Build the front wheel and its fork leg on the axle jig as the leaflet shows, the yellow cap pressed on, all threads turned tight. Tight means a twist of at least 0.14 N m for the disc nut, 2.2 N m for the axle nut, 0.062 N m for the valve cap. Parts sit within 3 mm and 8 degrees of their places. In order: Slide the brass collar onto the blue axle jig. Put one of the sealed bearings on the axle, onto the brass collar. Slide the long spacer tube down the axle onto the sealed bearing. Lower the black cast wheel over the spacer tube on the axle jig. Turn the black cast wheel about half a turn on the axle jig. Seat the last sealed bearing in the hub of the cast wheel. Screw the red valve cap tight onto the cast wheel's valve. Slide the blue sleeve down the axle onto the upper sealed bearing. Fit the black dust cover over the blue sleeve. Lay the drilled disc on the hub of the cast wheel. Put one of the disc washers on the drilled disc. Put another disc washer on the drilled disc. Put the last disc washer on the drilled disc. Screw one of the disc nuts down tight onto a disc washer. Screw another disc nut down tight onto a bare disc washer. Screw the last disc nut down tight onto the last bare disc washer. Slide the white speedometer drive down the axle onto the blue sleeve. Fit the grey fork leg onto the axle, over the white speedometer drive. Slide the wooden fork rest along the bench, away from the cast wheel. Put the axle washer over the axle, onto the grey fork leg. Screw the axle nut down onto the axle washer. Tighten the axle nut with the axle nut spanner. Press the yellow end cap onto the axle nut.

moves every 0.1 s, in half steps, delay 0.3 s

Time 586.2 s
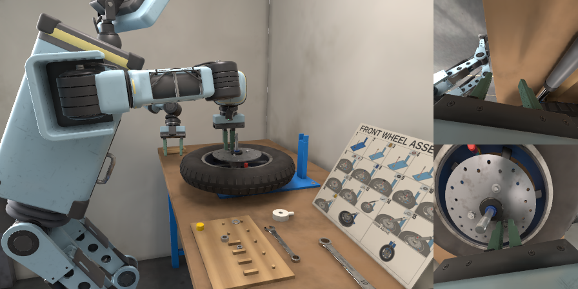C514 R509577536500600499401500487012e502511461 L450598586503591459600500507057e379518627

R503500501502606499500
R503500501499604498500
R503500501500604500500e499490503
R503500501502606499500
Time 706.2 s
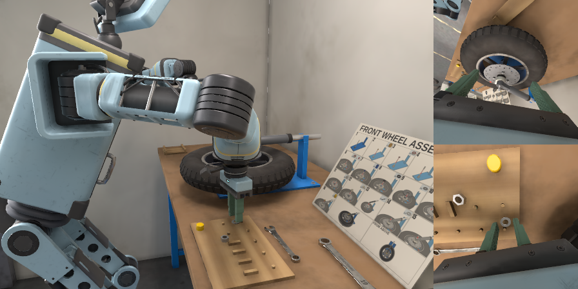C514 R511608457500600500460500592032e503519387 L486550559536586463572500569110e407515628

hold
hold
R500502500500498500496
hold
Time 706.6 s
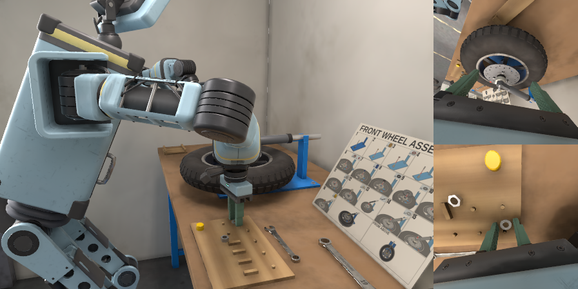C514 R511610456500600500460500592032e503521388 L486550559536586463572500569110e407515628

R500500500500500500496
hold
R498500501500500500496
hold
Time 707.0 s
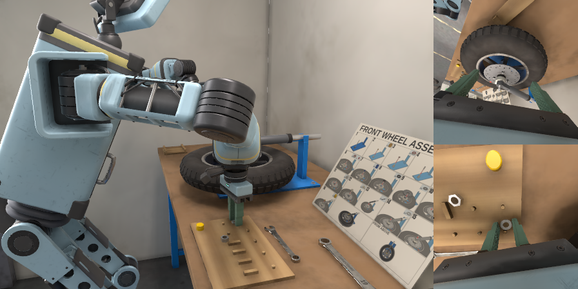C514 R511610456500600499460501591024e503521388 L486550559536586463572500569110e407515628

hold
hold
R501488502
R501472506
R502450517
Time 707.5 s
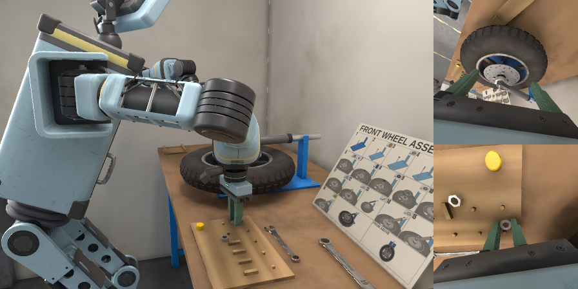C514 R511610456500600499460501592023e503521388 L486550559536586463572500569110e407515628

R504430532e509462518
R505418547e514452531
R504416559
R505420565
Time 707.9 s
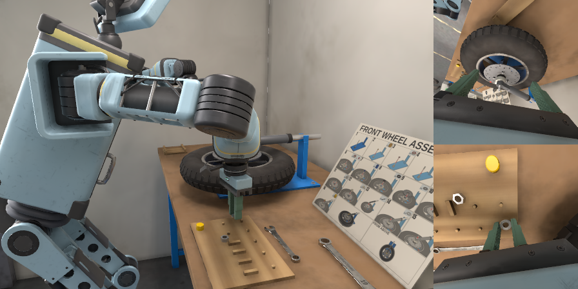C514 R511604458500600499460501592023e503518388 L486550559536586463572500569110e407515628

R505426570
R506436579
R508444587e516472580
R508448591e512474586
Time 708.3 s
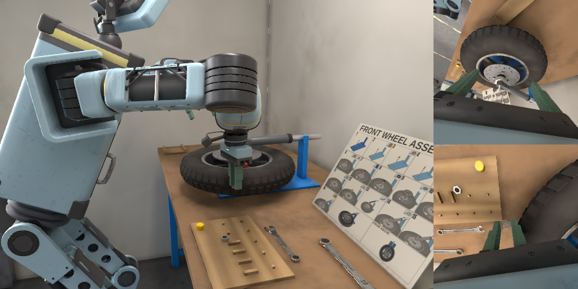C514 R512586470500600499460501591023e507509397 L486550559536586463572500569110e407515628

R509450593e507474585
R509452593501500502500
R508452591
R508452591
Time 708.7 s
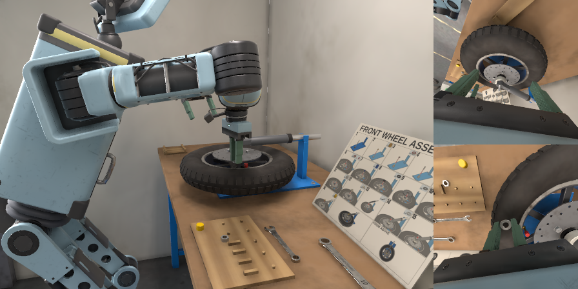C514 R513573489500600499460501592023e510502414 L486550559536586463572500569110e407515628

R508452591
R507454589e481484587
R508458582e475480581
R505468561e479488563
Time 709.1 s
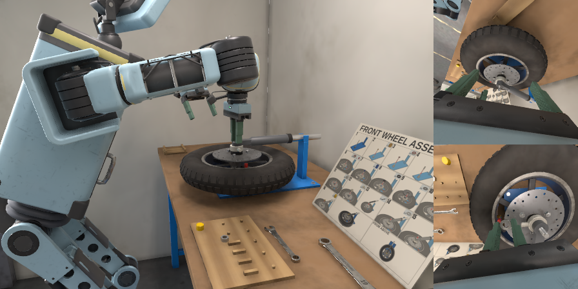C514 R515562509499600499460501592023e509499433 L486550559535586463572500569110e407515628

R504480537
R502490517
hold
hold
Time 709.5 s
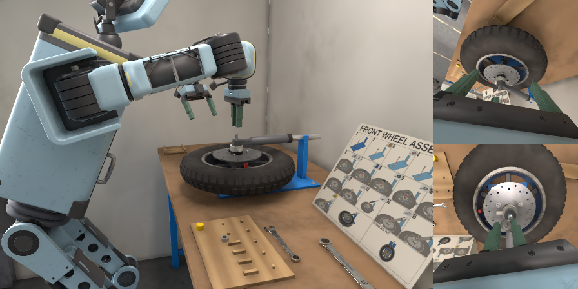C514 R516553527499600499460501592023e504496451 L486550559536586463572500569110e407515628

R500502500
hold
hold
hold
R500506500
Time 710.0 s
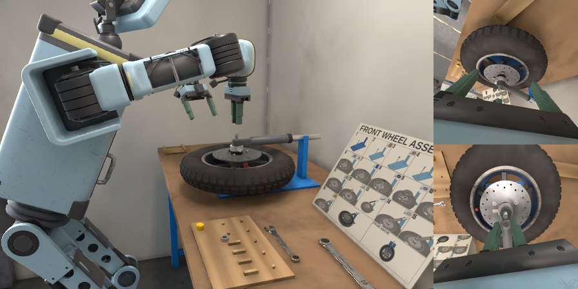C514 R516552529500600499460501592023e503496453 L486550559536586463572500569110e407516628

R500516500
R497528499501500497500
R497534499
R500532500
R500526500502500499500
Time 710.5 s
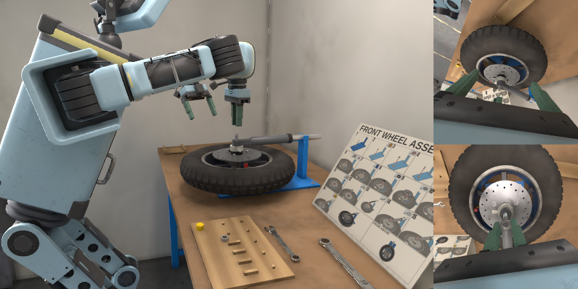C514 R516554529500600499460501592023e504497453 L486550559536586463572500569110e407516628

R500518500
R500510500
hold
hold
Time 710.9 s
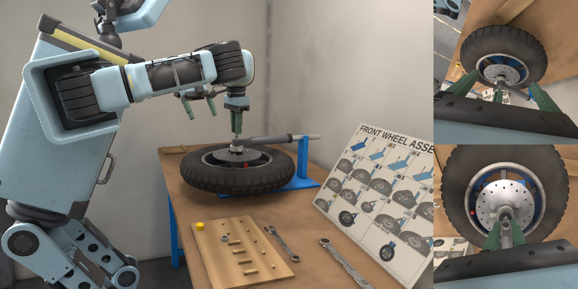C514 R516560529501600500460500592023e505500452 L486550559536586463572500569110e407516628

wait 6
R502504499
R501510497
R501514497
R500516500
